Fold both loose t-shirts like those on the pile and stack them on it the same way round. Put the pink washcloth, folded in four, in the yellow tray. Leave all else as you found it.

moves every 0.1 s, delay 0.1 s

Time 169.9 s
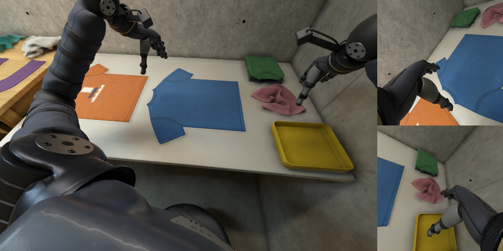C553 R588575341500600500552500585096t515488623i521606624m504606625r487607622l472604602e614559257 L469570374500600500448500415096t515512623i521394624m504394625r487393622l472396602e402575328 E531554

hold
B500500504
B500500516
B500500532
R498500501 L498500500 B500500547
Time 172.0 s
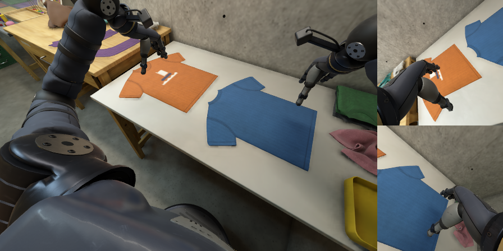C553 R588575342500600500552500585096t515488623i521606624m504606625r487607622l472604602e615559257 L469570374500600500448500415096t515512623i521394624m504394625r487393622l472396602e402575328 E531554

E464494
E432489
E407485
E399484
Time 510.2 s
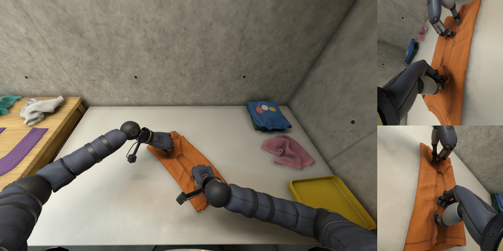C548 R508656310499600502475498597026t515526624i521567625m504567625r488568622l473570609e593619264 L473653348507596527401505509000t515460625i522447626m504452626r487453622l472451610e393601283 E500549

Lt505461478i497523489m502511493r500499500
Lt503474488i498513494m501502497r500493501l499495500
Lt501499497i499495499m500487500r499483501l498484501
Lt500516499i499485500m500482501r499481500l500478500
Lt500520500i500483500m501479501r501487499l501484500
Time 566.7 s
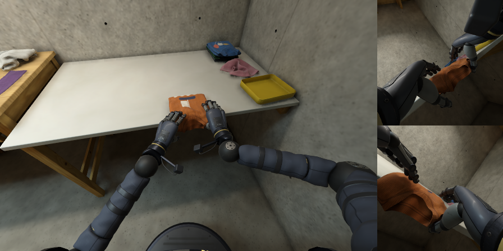C548 R519616369484562577488421560093t515492624i521600626m504601625r488601621l472598606e604594287 L490618356534557575476582448095t515508624i521398626m504399626r487398622l472400605e423631245 E500549

R501504501504500501500 L502502506
R500502501504500501500 L501502507
R499502502 L501500507
R499501504501500500500e498498503 L501500508
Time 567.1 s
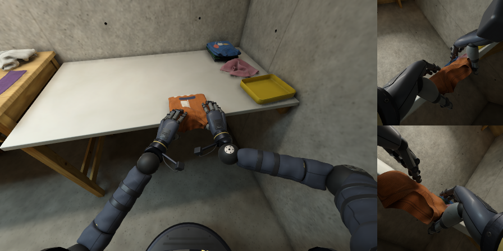C548 R519617370483558580489418556095t515492624i521602626m504602625r488602621l472598606e603596286 L491619359534558575476582448096t515509624i521399626m504397626r487397622l472398604e424631248 E500549

R499500504 L500500509
R499499505 L499500510
R499500505 L499499511
R499499506 L499499511
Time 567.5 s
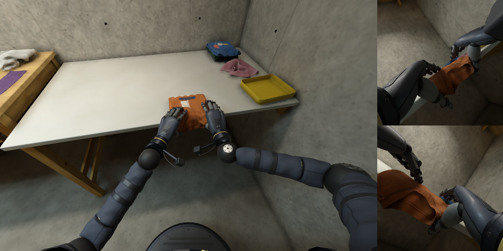C548 R518618372483557580488418556095t515492624i521602626m504602625r488602621l472598606e602596287 L491619363534557575476582448096t515509624i521399626m504397626r487397622l472398604e424631252 E500549

R499499505 L499500510
R499499504 L499499508
R500499503 L500498505
R500498502 L500497503
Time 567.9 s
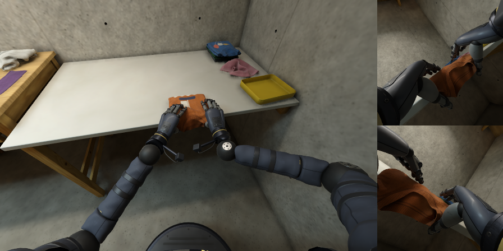C548 R518617374483557580488418556096t515492624i521602626m504602625r488602621l472598606e601596288 L491618367534558575476582448096t515509624i521399626m504397626r487397622l472398604e424630255 E500549

R500496501 L500496501
R499494500 L500494500
R500492500 L500491500
R500491500 L499489500
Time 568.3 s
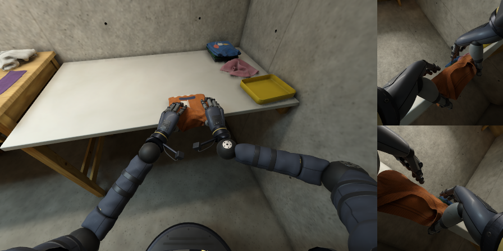C548 R518615374483557580488418556096t515492624i521602626m504602625r488602621l472598606e602595288 L491616367534558575476582448096t515509624i521399626m504397626r487397622l472398604e423629257 E500549

R500490500 L500488500
R500488500 L500487500
R500488500 L500487500
R500493500 L500491500
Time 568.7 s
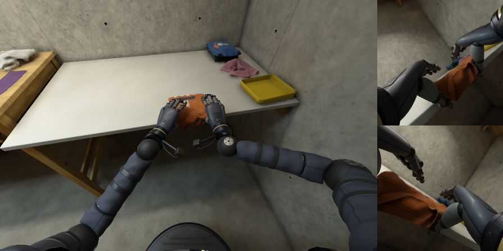C548 R518610374483557580488418556096t515492624i521602626m504602625r488602621l472598606e602593289 L491610367534558575476582448096t515509624i521399626m504397626r487397622l472398604e422628259 E500549

hold
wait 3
Rt500501500i500502499m500499500r500498500l500501500 Lt500499500i500498499r500501500l500501500
R500500499t500505500i500498500m500495500r500494500l500494503 Lt500494501i500502500m500504500r500505500l500504502
Rt500505500l500495502e501497502 L499501499i500502500l500502501
